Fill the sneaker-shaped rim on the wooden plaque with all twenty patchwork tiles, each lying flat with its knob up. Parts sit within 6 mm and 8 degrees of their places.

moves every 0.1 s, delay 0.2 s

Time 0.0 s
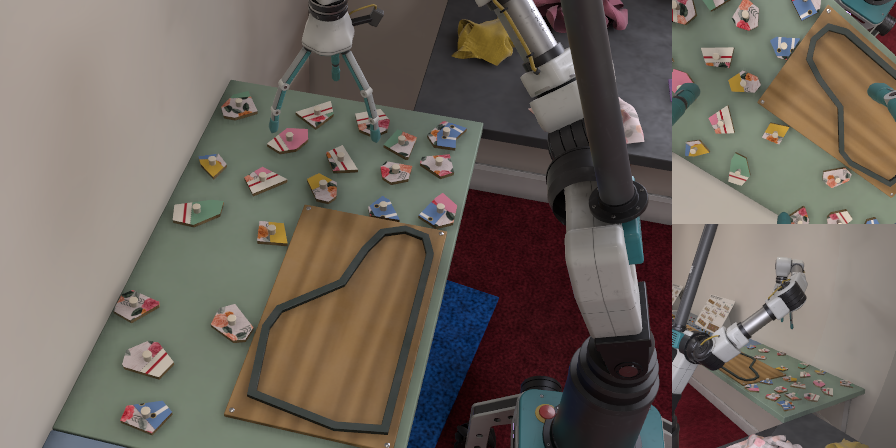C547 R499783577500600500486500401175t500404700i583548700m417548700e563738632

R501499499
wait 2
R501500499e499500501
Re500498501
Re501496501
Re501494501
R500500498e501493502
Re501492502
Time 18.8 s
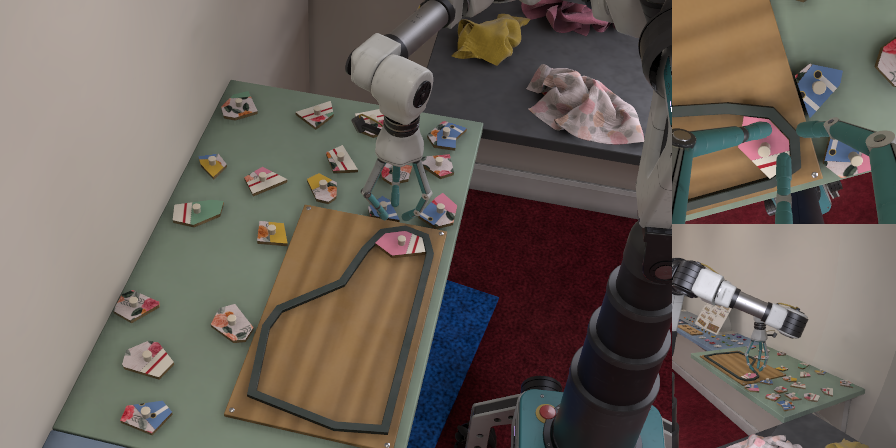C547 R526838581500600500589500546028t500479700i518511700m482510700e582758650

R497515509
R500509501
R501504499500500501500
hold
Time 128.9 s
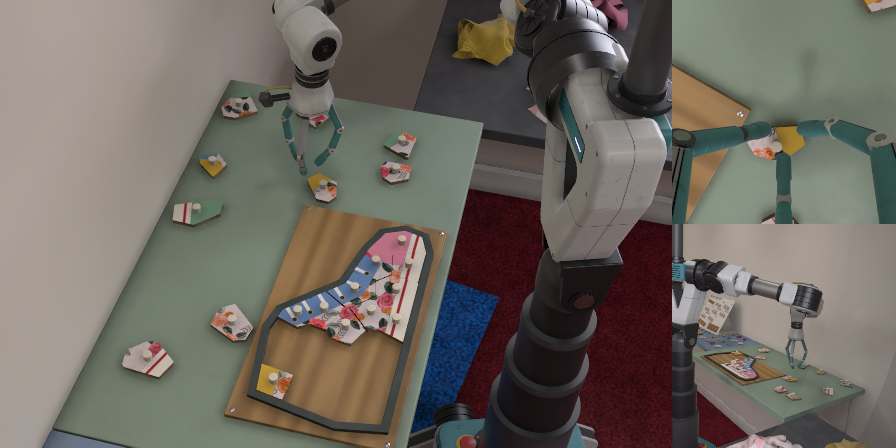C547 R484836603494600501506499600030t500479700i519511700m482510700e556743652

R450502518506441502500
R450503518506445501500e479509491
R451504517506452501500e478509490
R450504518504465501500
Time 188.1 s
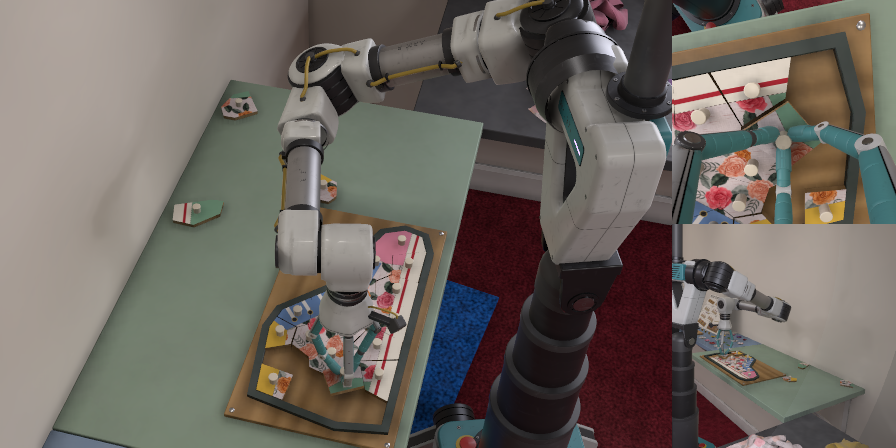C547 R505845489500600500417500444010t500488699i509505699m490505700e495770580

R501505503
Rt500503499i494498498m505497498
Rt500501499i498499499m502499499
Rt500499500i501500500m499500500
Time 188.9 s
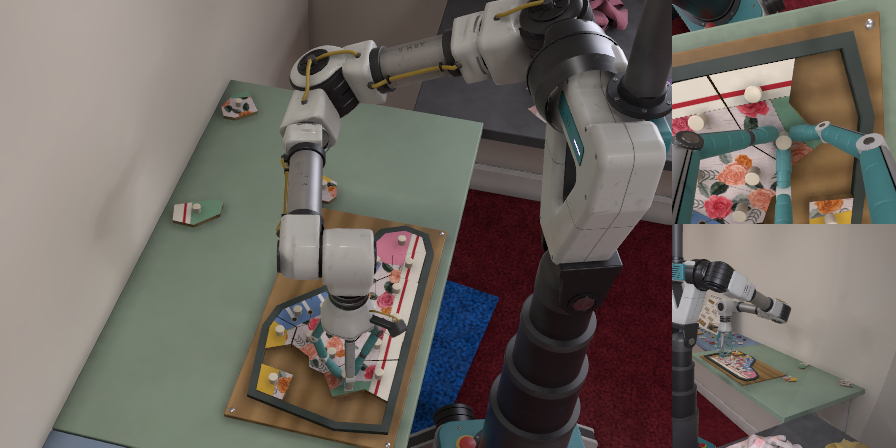C547 R506847489500600500417500444013t500486699i511506700m488506700e496771580

Ri504502500m497502500
hold
Rt500499501
hold
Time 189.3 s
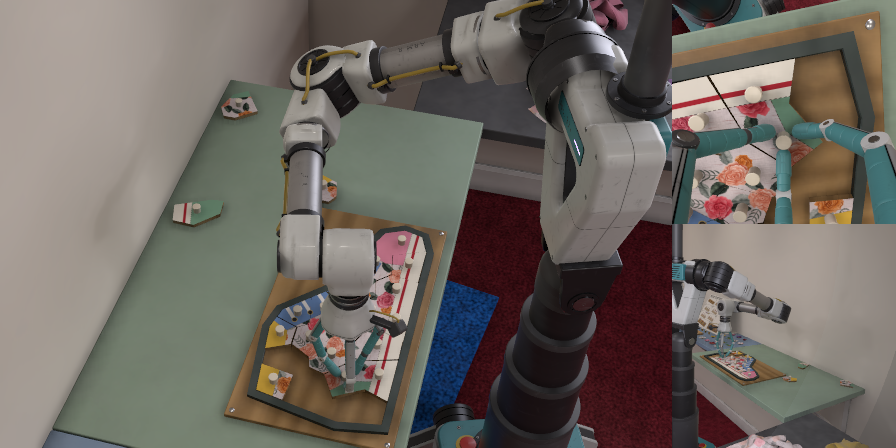C547 R506847489500600500417500444022t500483699i515509700m485509700e496771580

hold
R499492501t500496500i503502500m497502500
R499483502
R498476508500502500500t500497500
R498476517500505500500
R496483534500509500500
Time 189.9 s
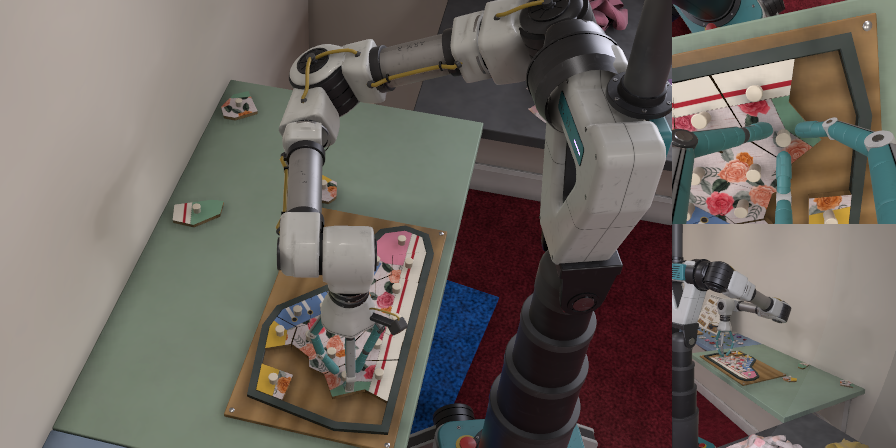C547 R506843490500600500417500444029t500479700i518510700m482510700e495768581

R494489550500513500500
R493495566500518499500
R492497576500521499500
R492499582500523499500
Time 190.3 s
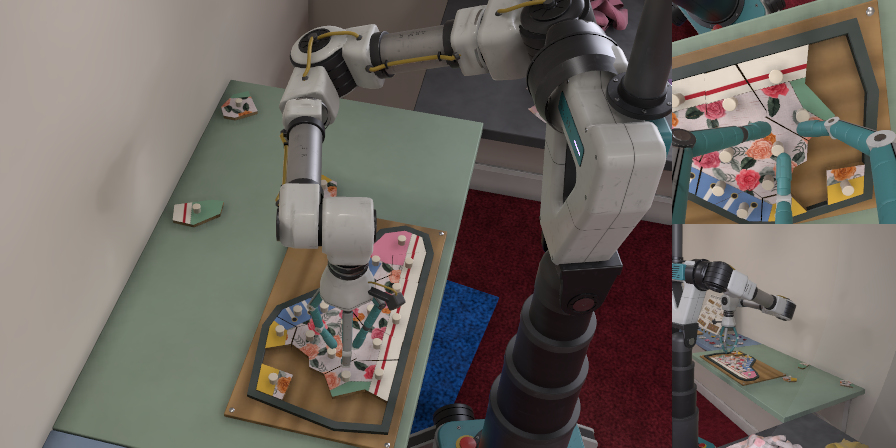C547 R504837504499600500410499456029t500479700i518511700m482510700e498765596

R492499584500524500500
R492499585500524500500
R492500584500524499500
R491500584501523499500
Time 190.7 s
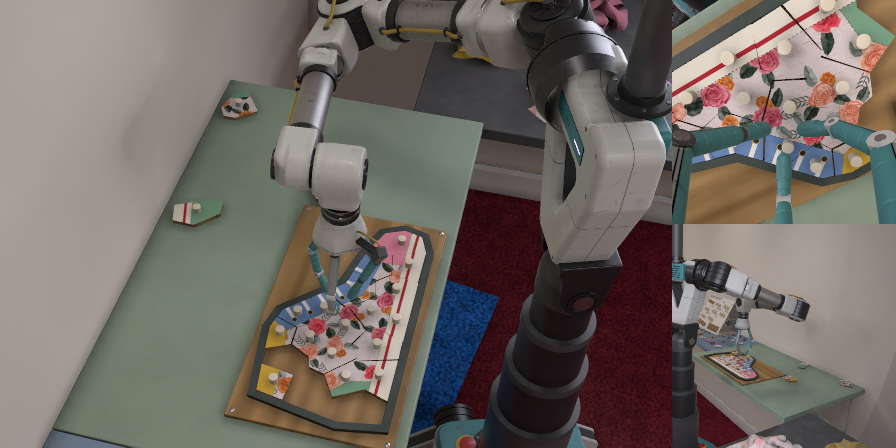C547 R502836528499600500402499478029t500479700i518511700m482510700e513759622

R491501584501523499500
R492502584501523500500
R491502584500524500500
R491503584500524500500
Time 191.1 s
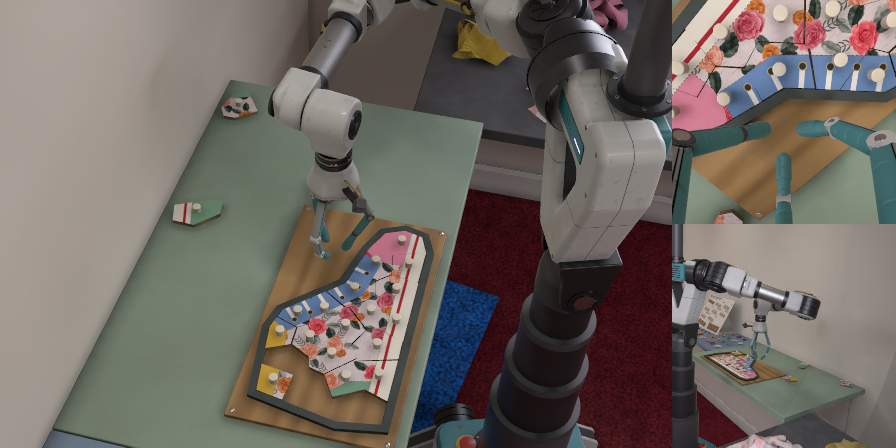C547 R500836557500600500400500506029t500479700i518511700m482510700e534749642

R491504583500523500500
R492505576500521500500
R493506566500518500500
R494512549500514500500
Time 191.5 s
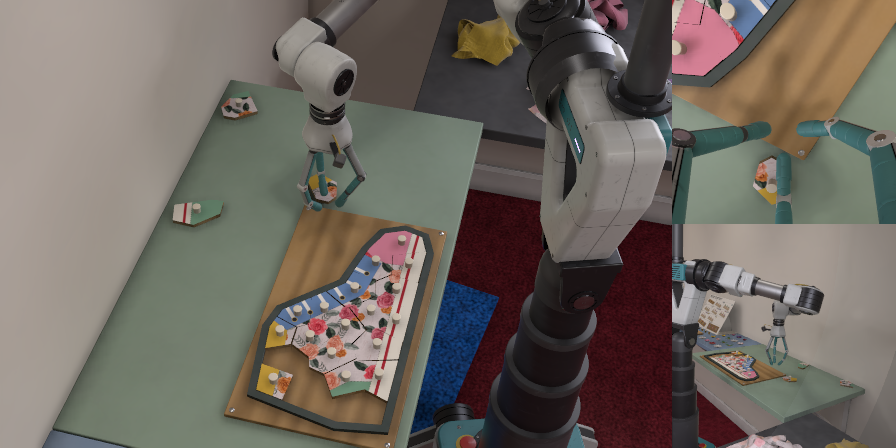C547 R498836585500600500406500533029t500479700i518511700m482510700e553740652

R496518533500509500500
R498521517
R498519508
hold
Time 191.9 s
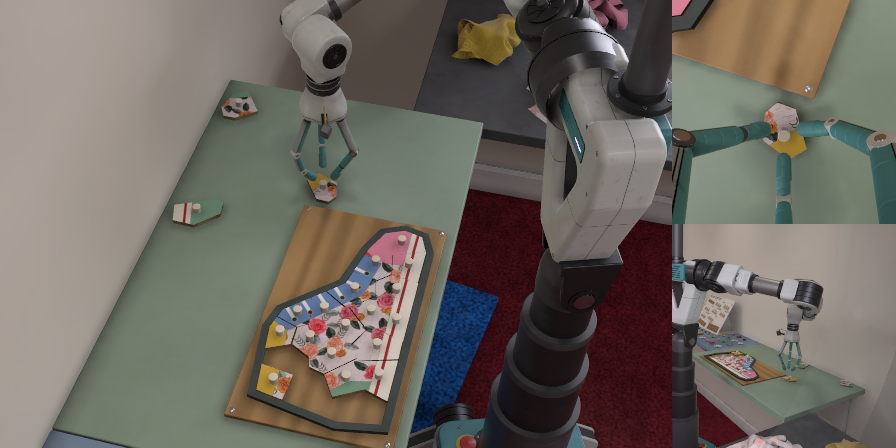C547 R496840600500600499412500547029t500479700i518511700m482510700e559737654

hold
R499503501
hold
hold
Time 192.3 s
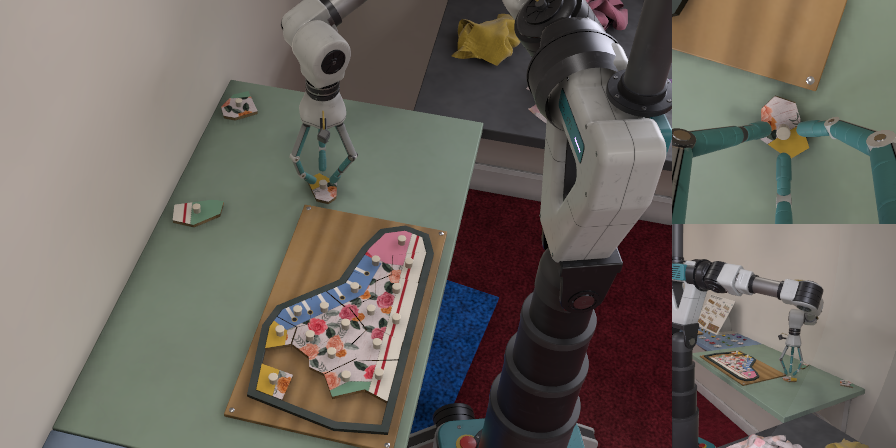C547 R496844601500600500412500548029t500479700i518511700m482510700e558737653

hold
R499509502
R499515502t500501500i499499500m501499500
R499518502t500505498i494496498m507496498
R498516502t500502500i498499500m502499500
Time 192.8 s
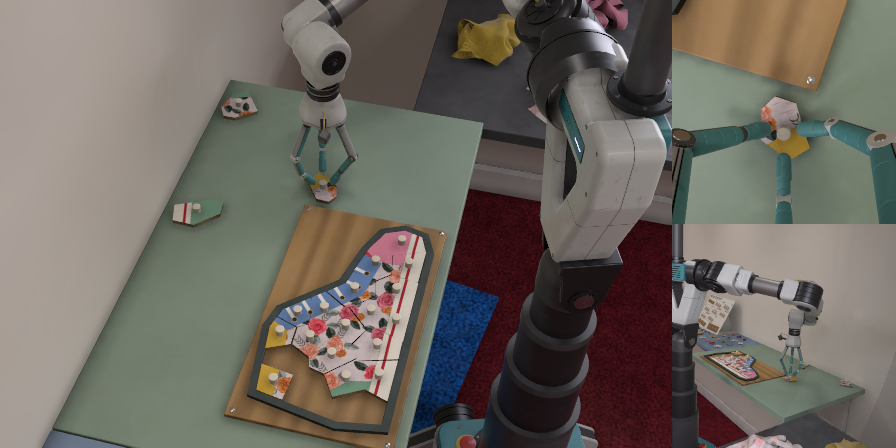C547 R496846602500600500412500548028t500479700i518510700m482510700e558738653

R498512501
hold
hold
hold
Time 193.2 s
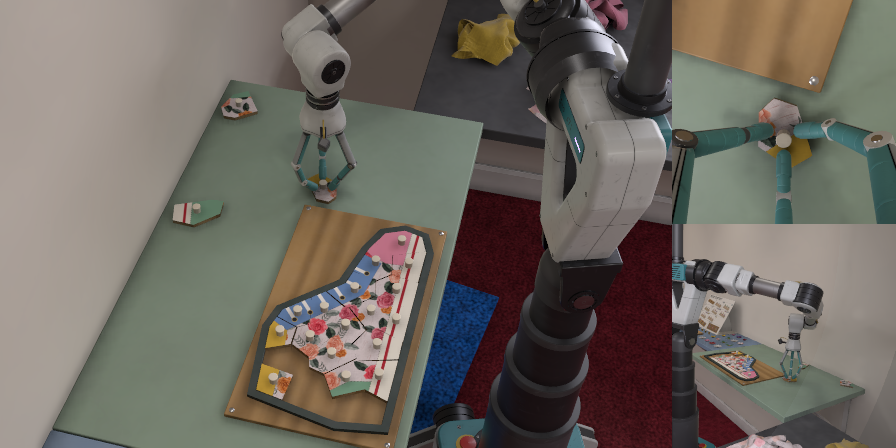C547 R496849602500600500412500548024t500481700i516509700m484509700e557740653

Rt500503500i497498500m503498500
Rt500506500i495497500m505497500
hold
Rt500506500i495497500m505497500
Rt500506500i495497500m505497500
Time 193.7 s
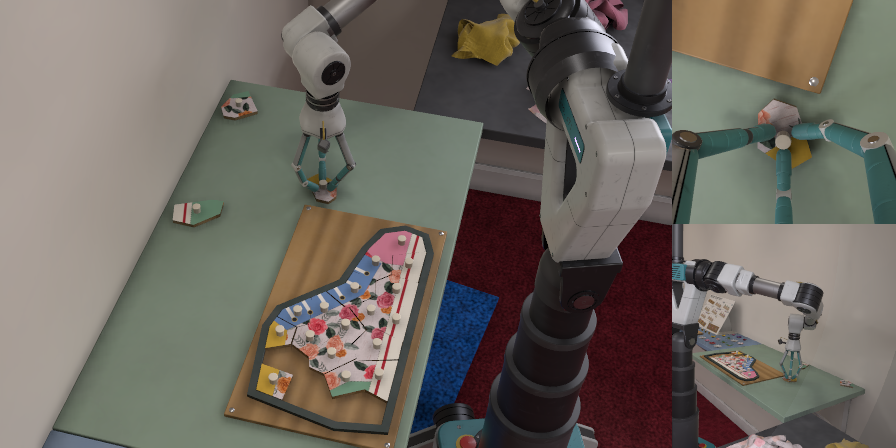C547 R496849602500600500412500548015t500486700i512507700m488507700e557740653

Rt500502500m505497500
Rt500504498i496498498m505497498
Rt500506497i492496496m508495496
Rt500507497m508496496
Rt500506498
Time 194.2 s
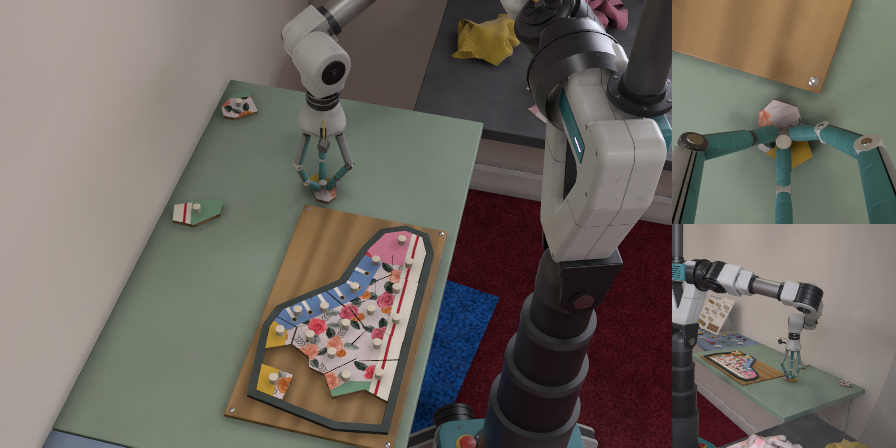C547 R496849602500600500412500548010t500489700i510506700m490506700e557740653

Ri493496497
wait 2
R499491501
R499481500
R498472495500499500500
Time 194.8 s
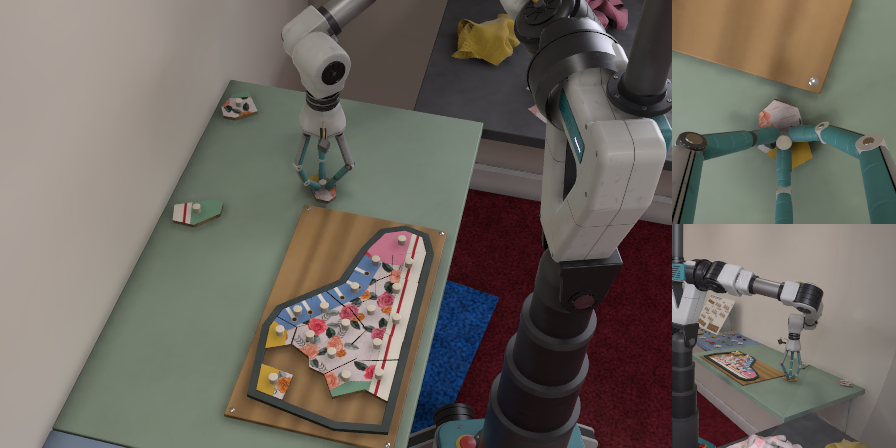C547 R496849602500600500412500548009t500489699i510506699m490506700e557739653

R497471486500497500500
R494475471500493500500
R492481457500490499500
R490488442500486499500e462516486
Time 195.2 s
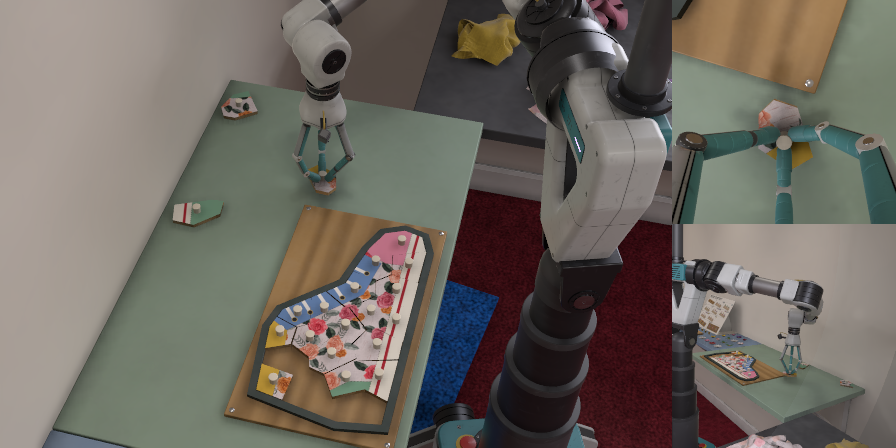C547 R496839597499600500411500545009t500489699i510506699m490506700e557738653

R489493433501484499500
R488497427501483500500
R488498425500482500500
R488499424500482500500
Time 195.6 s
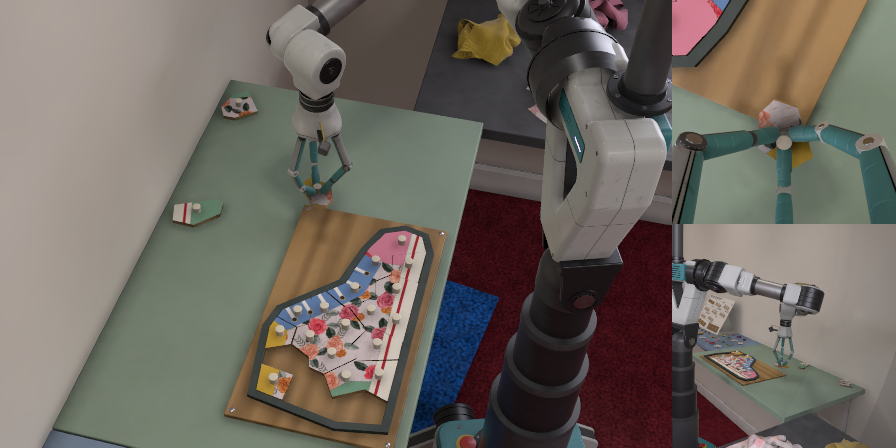C547 R493835579500600500405500531009t500489699i510506699m490506700e542745647

R489500425500482500500
R489500424500482500500
R488501425499482500500e444518444
R488502424499482500500
